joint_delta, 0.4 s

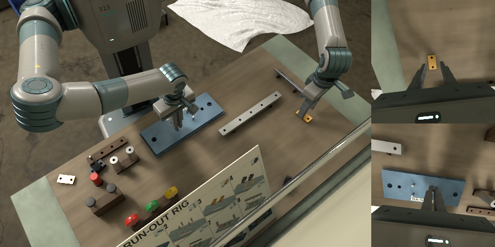R joints 106 12 -111 116 -83 68 -90, 469 17 68, 0 0 -100, 16 -99 0, 7. L joints 90 60 -94 90 90 -85 -136, 626 455 59, 0 0 -100, 24 -97 0, 46. Torso joints 633. Base. Camera 959 -162 977, -46 20 -87, 45 89 -4

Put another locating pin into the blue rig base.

R497500497501495498501493 B500500500
